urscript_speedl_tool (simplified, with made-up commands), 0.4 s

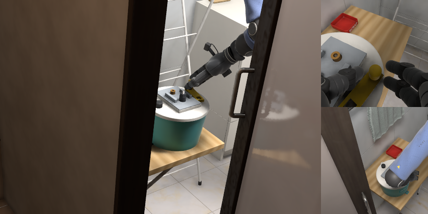R 209 891 1735, -56 76 32, 49 0 87, 35, tips 0 -30 177, 15 28 178, -15 27 178. Base. Camera 1083, 5 50 86, 100 -10 0

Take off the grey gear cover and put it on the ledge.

speedl(in_tool([0.008, 0.000, -0.012, 0.00, 0.00, 0.00]), a=5)
rq_move(195)
set_thumb([0.000, 0.000, 0.000])
set_index([0.000, 0.000, 0.000])
set_middle([0.000, 0.000, 0.000])
set_base([0.000, 0.000, 0.000])
